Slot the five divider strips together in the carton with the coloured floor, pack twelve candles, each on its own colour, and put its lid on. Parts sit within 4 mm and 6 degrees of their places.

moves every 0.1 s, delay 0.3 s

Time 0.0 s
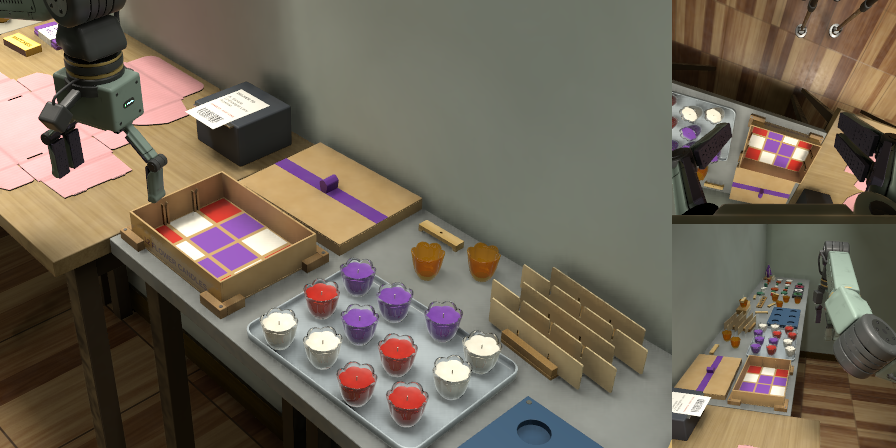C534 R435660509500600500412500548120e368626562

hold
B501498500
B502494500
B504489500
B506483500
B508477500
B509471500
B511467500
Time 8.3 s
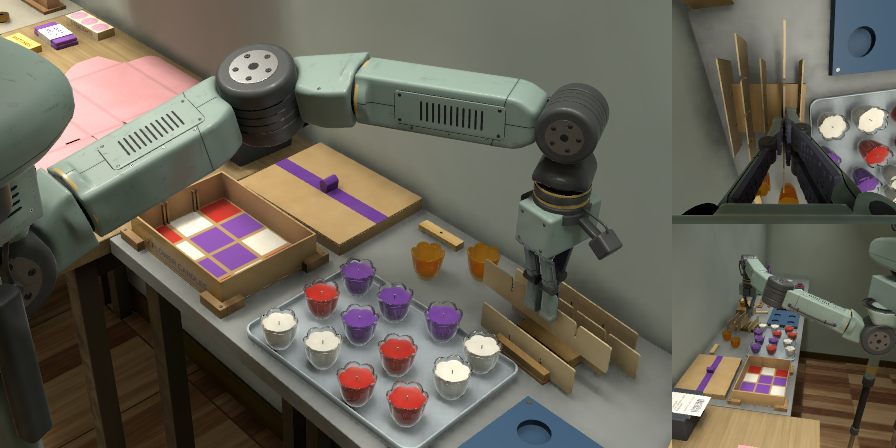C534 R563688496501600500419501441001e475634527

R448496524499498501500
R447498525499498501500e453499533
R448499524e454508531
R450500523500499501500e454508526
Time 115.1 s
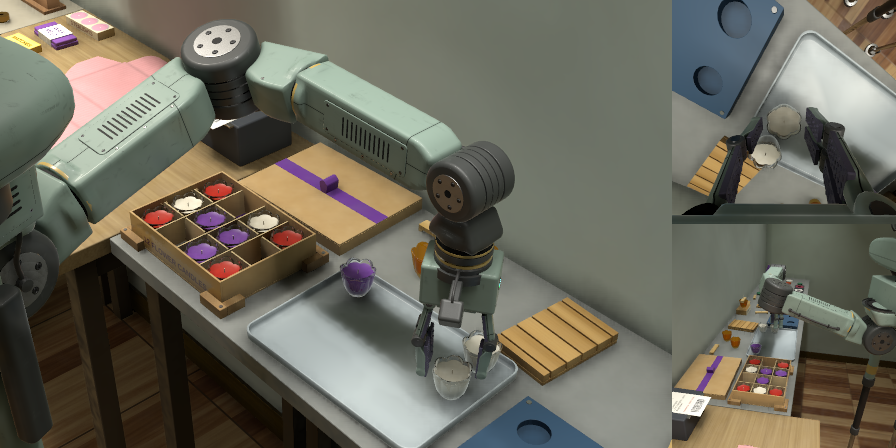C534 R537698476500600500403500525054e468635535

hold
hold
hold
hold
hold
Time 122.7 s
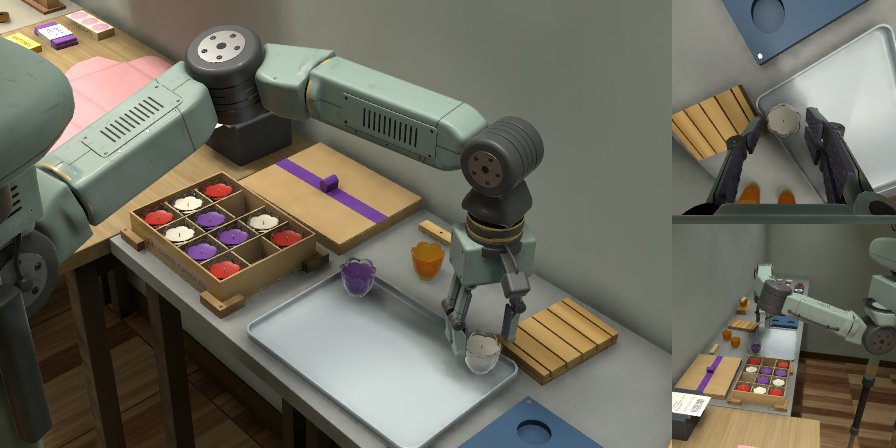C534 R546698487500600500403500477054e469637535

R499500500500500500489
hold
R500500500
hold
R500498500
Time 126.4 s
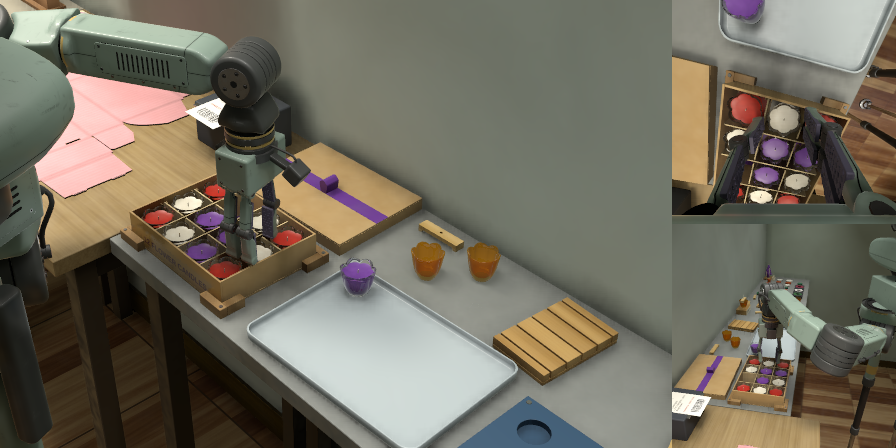C534 R475696533500600500446500416054e387639557

R506480498500495500500
R520476494500492500500
R534478490500489501500
R545487487500487501500
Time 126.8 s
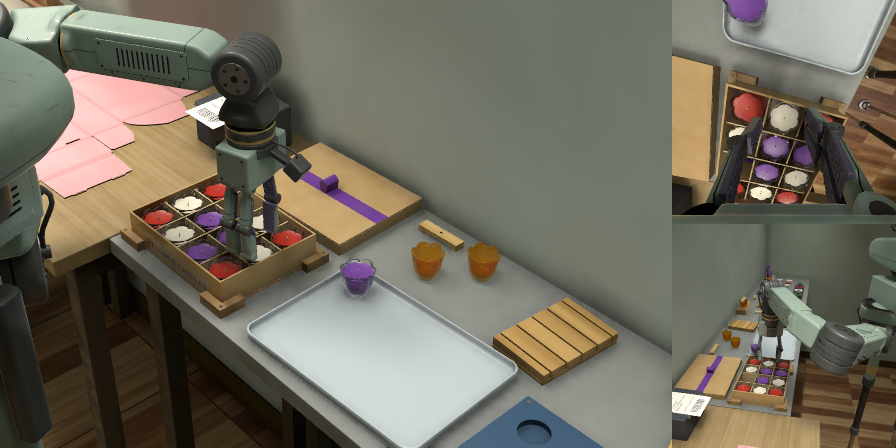C534 R476692533500600500449500414054e388636557

R549496486500486500500
R550503486500486499500e552496499
R548508486500487499500e552514502
R537516489500488499500e541519502
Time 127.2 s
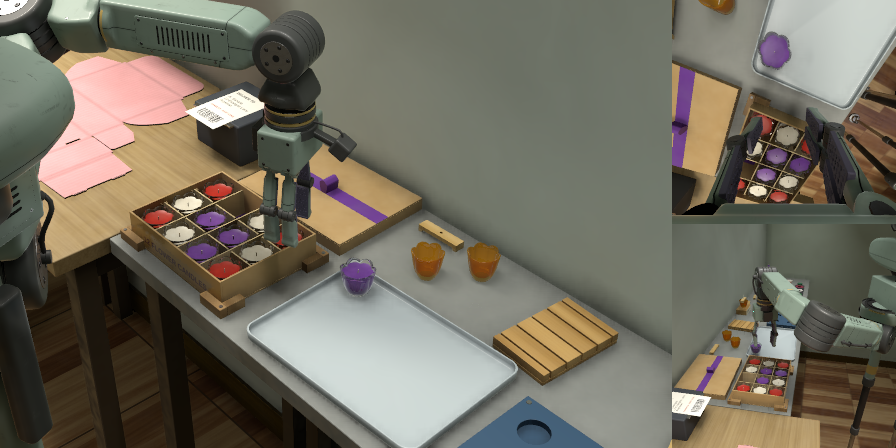C534 R495686528499600500467500406054e407629557

R525522493500490499500e527516501
R512519497500494499500
R504513499500497499500
R500507500
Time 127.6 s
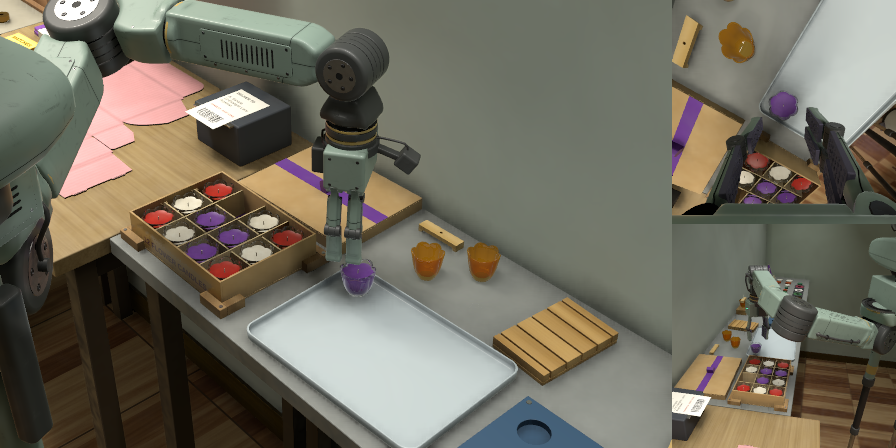C534 R508692524499600500481500402054e424634557

hold
hold
hold
R500504500
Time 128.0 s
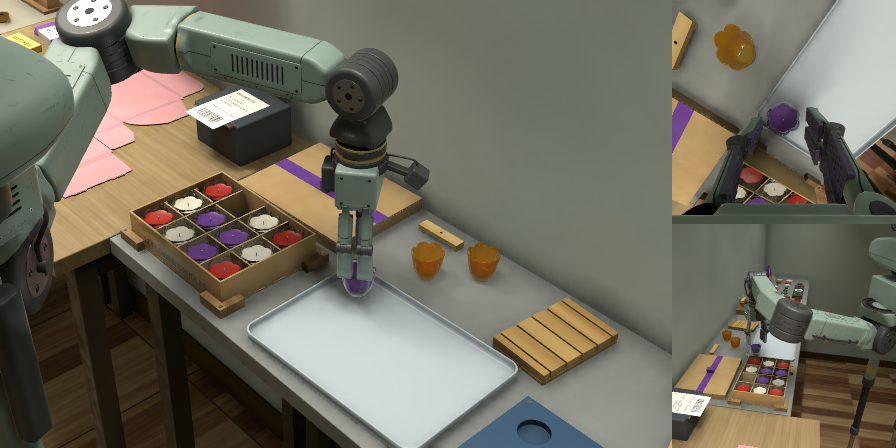C534 R509695524500600500484500401054e425635557

R500508500
R500509500
R500507500
hold
hold
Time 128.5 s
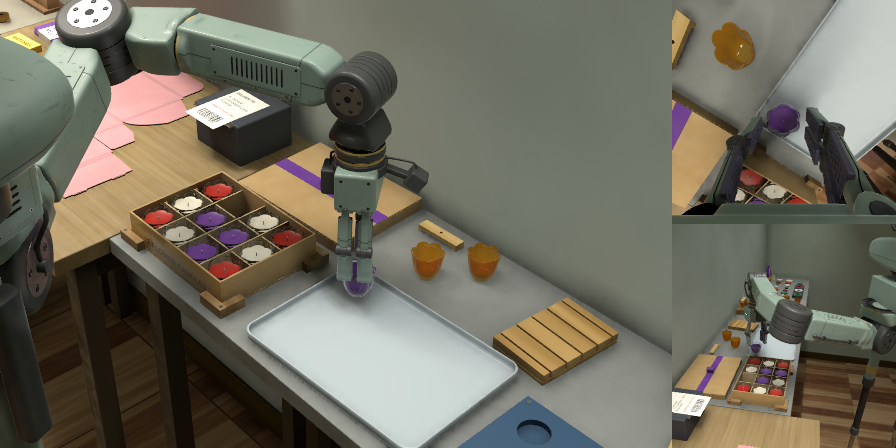C534 R509697524500600500484500401054e425636558

hold
R500500500500500500489
hold
hold
hold
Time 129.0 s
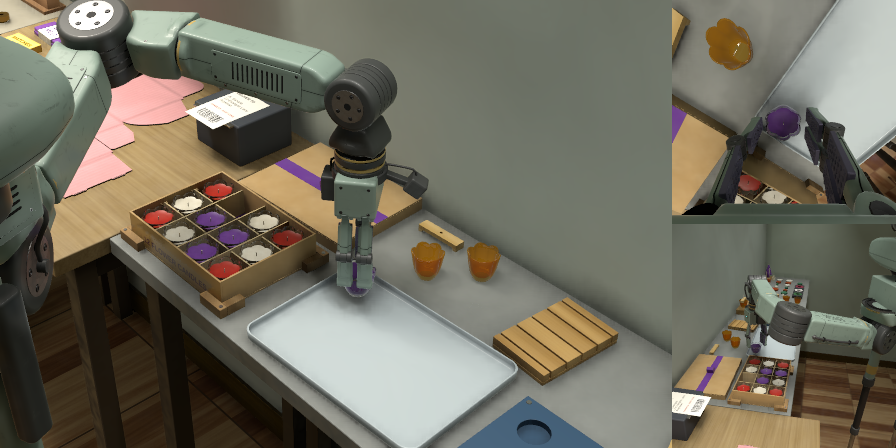C534 R509698524500600500484500401054e425637558

R500498500
R499490500
R499479501
R496466504500497500500
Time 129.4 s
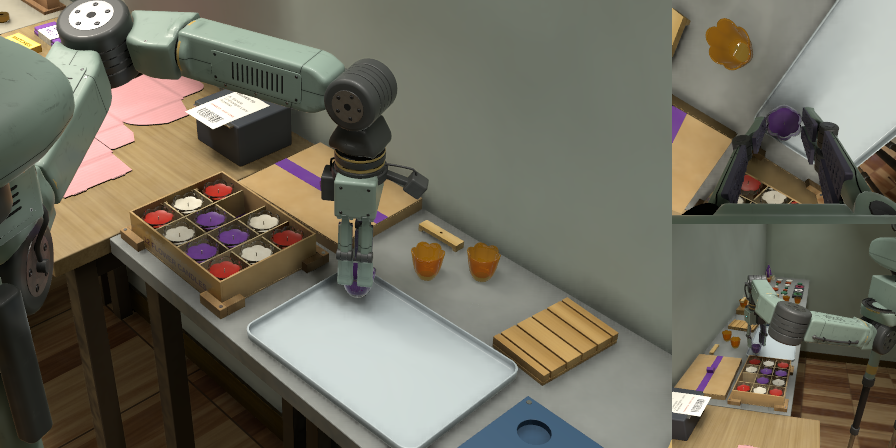C534 R509698524500600500484500401045e425637558

R490459509500493500500
R478465521500488500500
R466478531500485501500
R460489537500484501500
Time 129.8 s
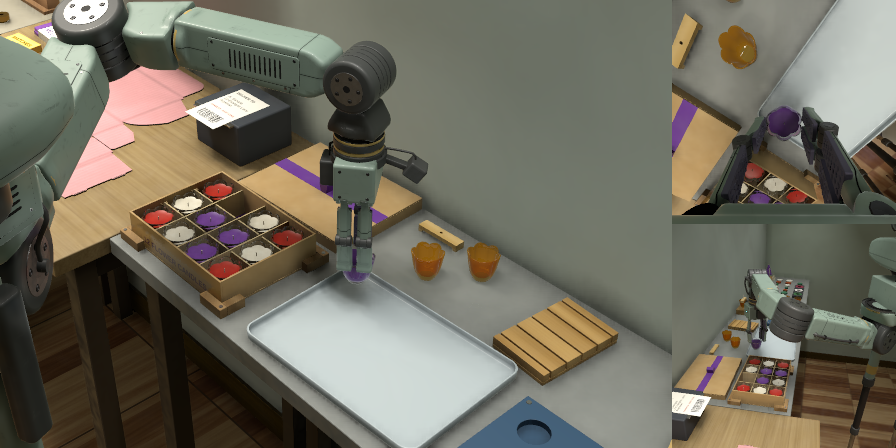C534 R508688525500600500486500401045e422631556

R458495538500484500500
R458499539500484500500
R458501539500484501500
R459503539500484501500
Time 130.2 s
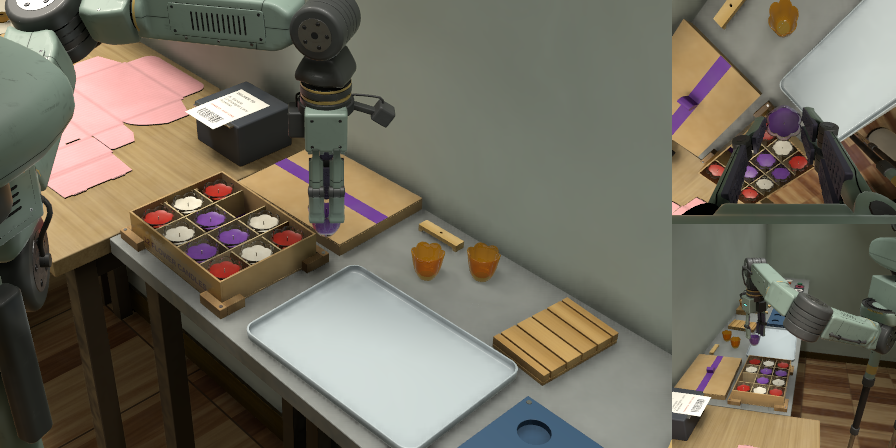C534 R494680537500600500507500400045e403628556

R459507538500484501500
R464517533500484500500
R471528526500485500500
R483533516
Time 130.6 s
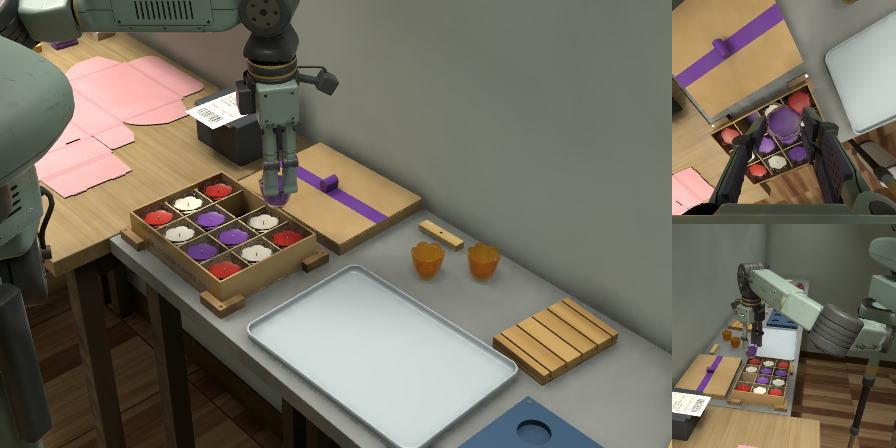C534 R477681553500600500530500405045e385630554

R494531506501497501500
R500524500
R501515499
R500507500
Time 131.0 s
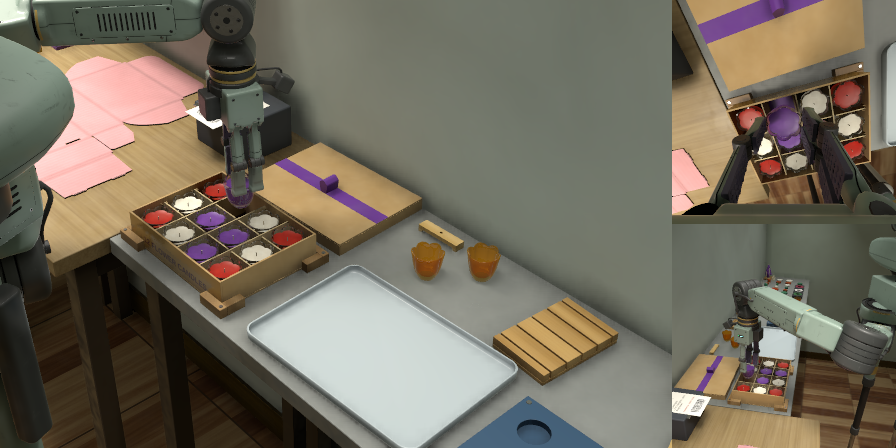C534 R467692562500600499545499411045e377636553

hold
hold
hold
R500500500500500500509
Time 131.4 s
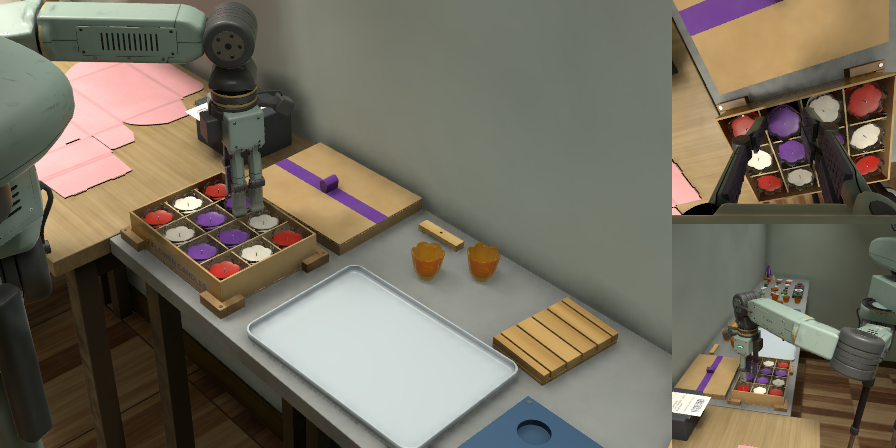C534 R467697562500600500545500411045e377637553

hold
hold
hold
R501494500500499500500
R502483501500498500500
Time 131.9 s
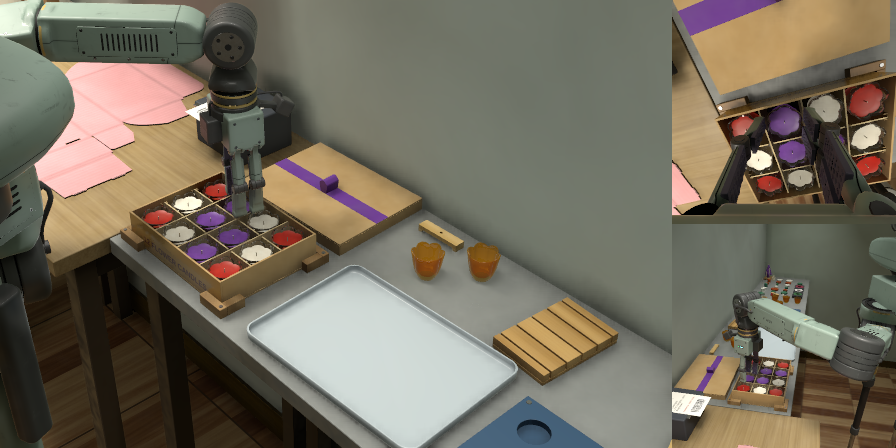C534 R467698562500600500545500411054e377637553

R510475506500495500500
R523473513500493500500
R536480520500491500500e538493509
R544489524500490500500
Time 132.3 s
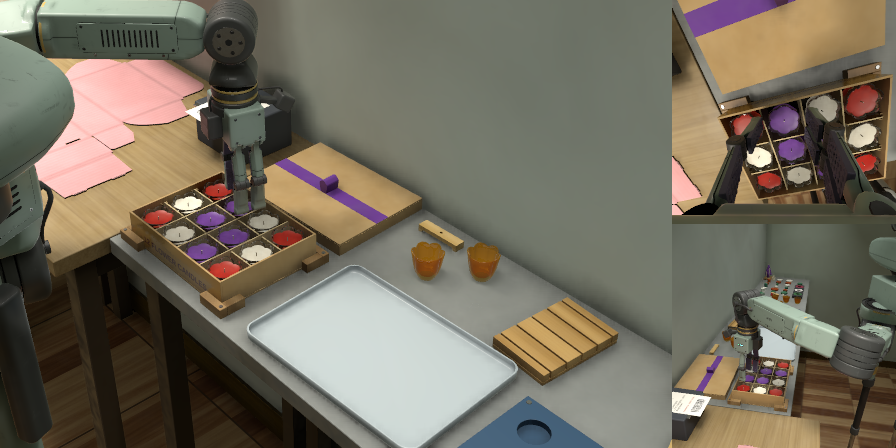C534 R467693563500600500547500412054e379634553

R546499525500490500500
R547503526500490500500
R541510522501491500500
R531518517501492499500
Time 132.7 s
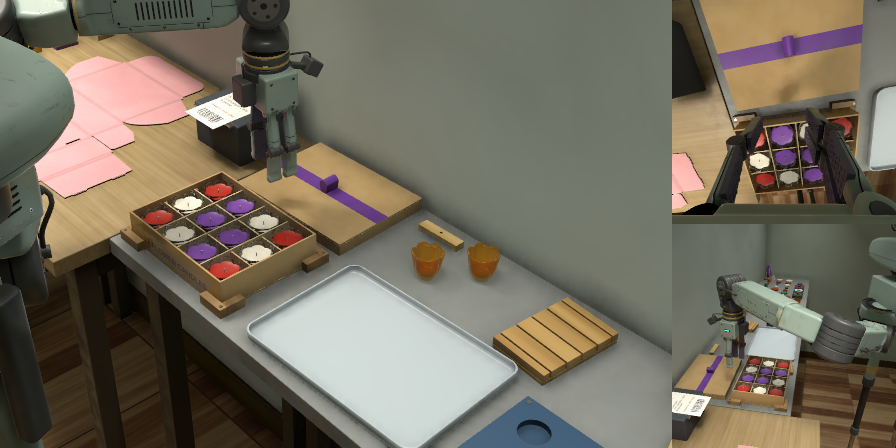C534 R483686571500600500558500419054e397632557

R519521511501494499500
R508517505
R502510501
hold
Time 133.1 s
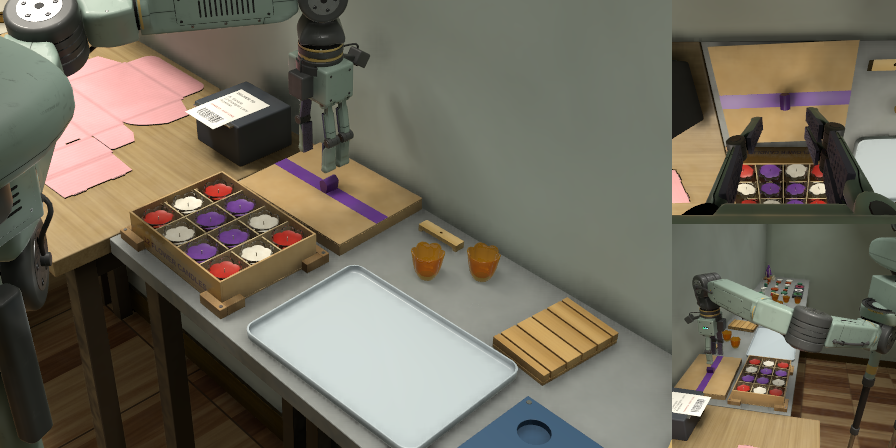C534 R498692580499600499569500427054e411636559

R499501500500499500500
R500501500
hold
R500506500500500500478
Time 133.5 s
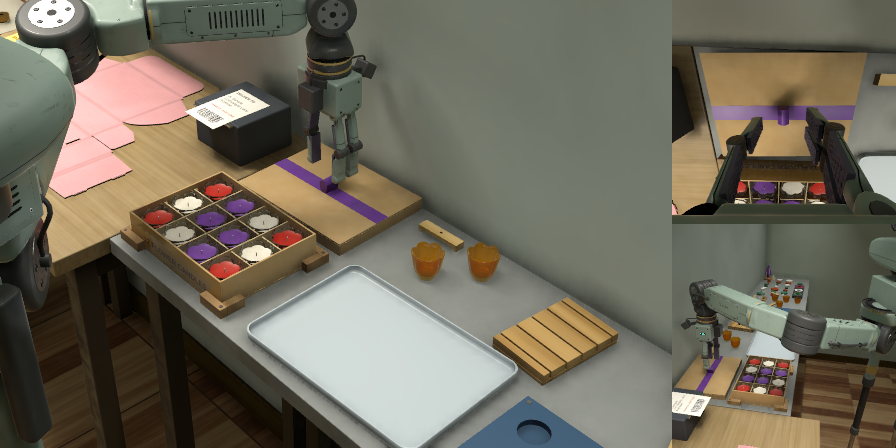C534 R499694580500600500569500428054e411637559

R500515500
R500520500
R501519500
R500513499
